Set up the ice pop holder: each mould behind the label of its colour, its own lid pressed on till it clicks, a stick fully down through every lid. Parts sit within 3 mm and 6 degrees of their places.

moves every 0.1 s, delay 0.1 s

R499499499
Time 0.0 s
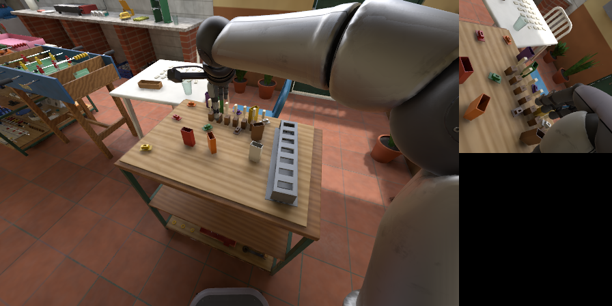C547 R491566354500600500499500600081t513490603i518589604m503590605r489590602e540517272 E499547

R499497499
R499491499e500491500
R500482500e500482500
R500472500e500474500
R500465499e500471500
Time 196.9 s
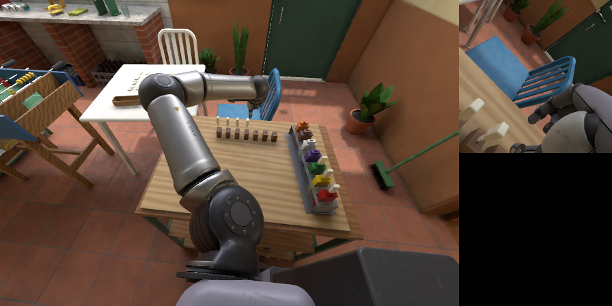C552 R521620395500600500514500599017t512519604i513560605m505537562r492534555e464554328 E415552

R495509503501497500500
hold
hold
hold
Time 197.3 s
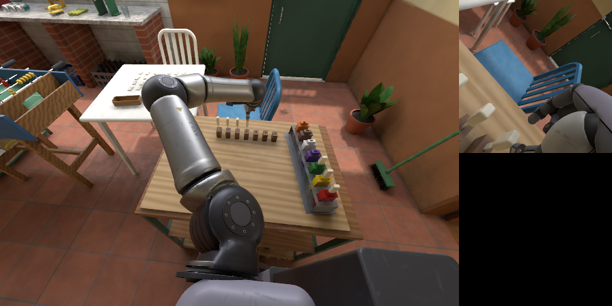C552 R520622396500600500511500599017t512519604i513560605m505537562r492534555e465555329 E415552

hold
R500509499
R501518499499500500500
R501523499
R501521499t500504500i500495500
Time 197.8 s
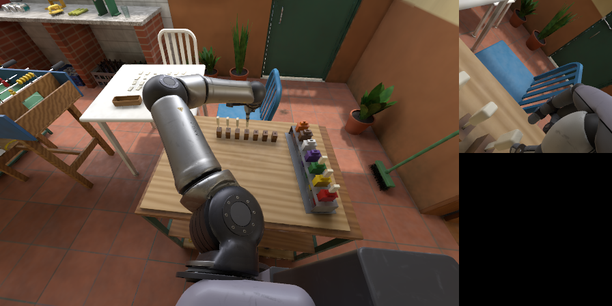C552 R520626396500600500511500599017t512519604i513560605m505537562r492534555e466556330 E415552

R500515499t500505500
R499508499i500494500
R499504499t500504500i500494500
Rt500504500i500494500
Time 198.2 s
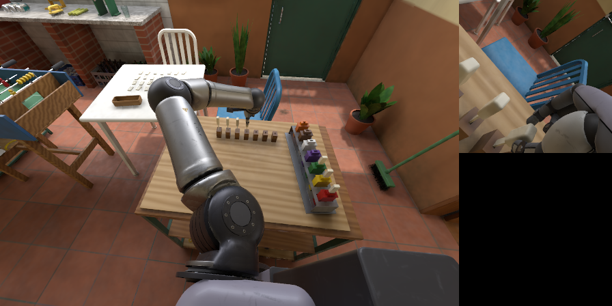C552 R520630396500600500511500599009t513523604i513554606m505537562r492534555e467557330 E415552

Rt500504500i501494500
R500500499t501504499i501495498
Rt501510497i502489496m500500498r500500498
R500498499t502517494i503484493m500500497
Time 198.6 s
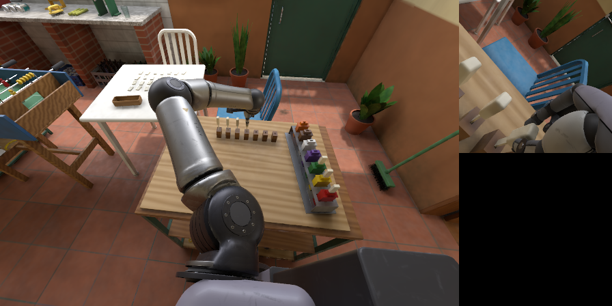C552 R520631396500600500511500599007t513524605i513551606m505537562r492534555e467557331 E415552

R500487499r500500497
R500472499t501517494i502483493m500500497
R503454497500502500500r500500498
R508443493500506500500i503483494m500500497r500500498
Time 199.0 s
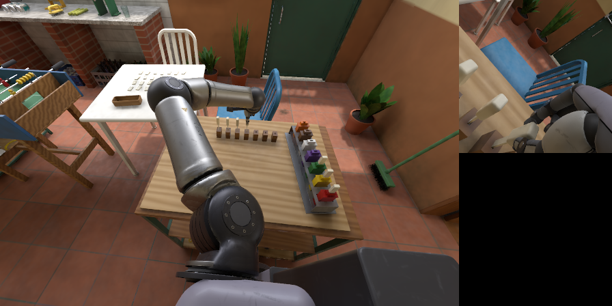C552 R520626396500600500512500599005t513526604i513551605m505537558r492534552e466555329 E415552

R520446485500512500500r500500498
R530455478500518500500e495494495
R536467474500523500500m500500498r500500498
R537475474500525500500
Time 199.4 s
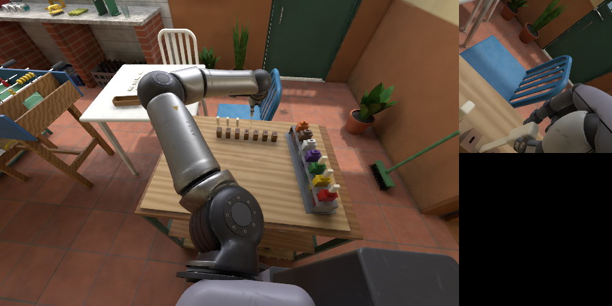C552 R526611392500600500524500597005t512526604i515551606m505537556r492534550e464552327 E415552

R536481474500526500500t504516495m500500498r500501498
R537484473500527500500
R537485473500527500500
R537486474500527500500m500501499r500501499
